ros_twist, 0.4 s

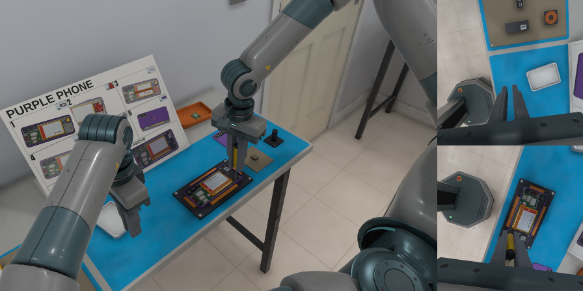R 495 60 929, 0 -1 -100, 98 18 0, 14. L 514 372 939, 0 0 -100, 100 -2 0, 13. Base. Camera 83 537 1545, 53 -53 -66, -70 -71 0

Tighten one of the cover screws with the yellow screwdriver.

right_twist: {linear: {x: 0.000, y: -0.002, z: 0.001}, angular: {x: 0.00, y: 0.00, z: 2.16}}
right_gripper: {position: 0.000}
left_twist: {linear: {x: 0.000, y: 0.000, z: 0.000}, angular: {x: 0.00, y: 0.00, z: 0.00}}
left_gripper: {position: 0.013}
cmd_vel: {linear: {x: 0.000, y: 0.000}, angular: {z: 0.000}}
